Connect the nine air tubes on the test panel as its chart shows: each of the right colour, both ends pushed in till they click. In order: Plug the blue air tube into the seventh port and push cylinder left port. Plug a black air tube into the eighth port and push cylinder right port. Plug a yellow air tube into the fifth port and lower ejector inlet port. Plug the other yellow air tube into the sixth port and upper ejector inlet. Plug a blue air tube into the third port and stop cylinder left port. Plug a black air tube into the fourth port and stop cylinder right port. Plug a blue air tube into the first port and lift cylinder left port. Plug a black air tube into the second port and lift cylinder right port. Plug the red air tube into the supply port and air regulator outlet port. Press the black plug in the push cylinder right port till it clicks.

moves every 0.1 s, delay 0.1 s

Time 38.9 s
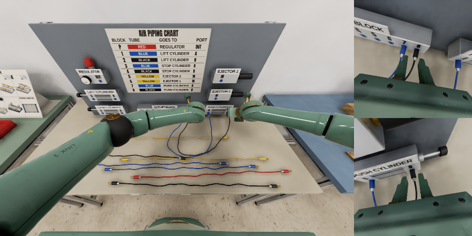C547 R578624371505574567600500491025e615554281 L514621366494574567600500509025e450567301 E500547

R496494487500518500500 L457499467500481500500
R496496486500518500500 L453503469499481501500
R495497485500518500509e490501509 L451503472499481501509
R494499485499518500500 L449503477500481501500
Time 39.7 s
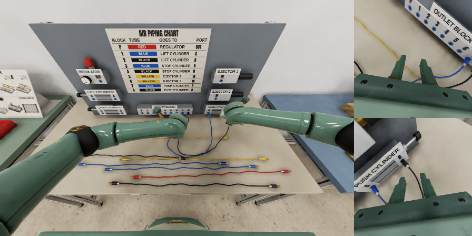C547 R575622359538574555582501442034e607558287 L474622346461574555581499559034e423576296 E500547

R494502486499519500500 L443503496499481501500
R495503486500518500500 L444503497500481500500
R496504487500518500500 L444503497500481500500
R495505487499518500500 L444503497500481501500
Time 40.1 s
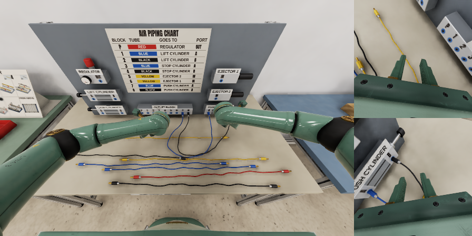C547 R573623354551574543563501423034e600560291 L450624345448575542562499579034e410575292 E500547

R495506487499518500500 L444503497500481501500
R496507489500518500500 L445502497500482500500
R497508490500519500500 L445502497500482500500
R496510491500518500500 L446502498500482500500
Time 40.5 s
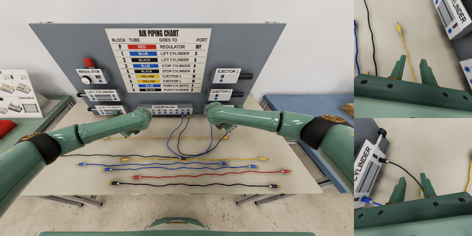C547 R571626349561574527540501408034e593563295 L426625344438574526538500592034e400573287 E500547

R496511492500518500500 L447504498500483500500
R498512493500518500500 L449510498500483500500
R498512494500517500500 L454516497500484500500
R498513494500513500500 L464519498500487500500
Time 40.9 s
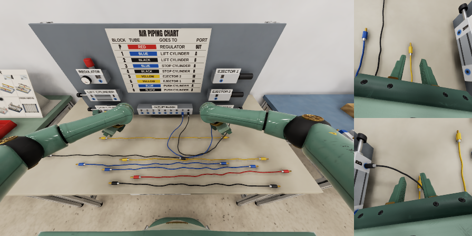C547 R570631346566574510514501401034e585565297 L403629344434575509513500599034e394572284 E500547

R499512494500508500500 L476519499500492500500
R499507496500504500500 L488512499500496501500
hold
hold
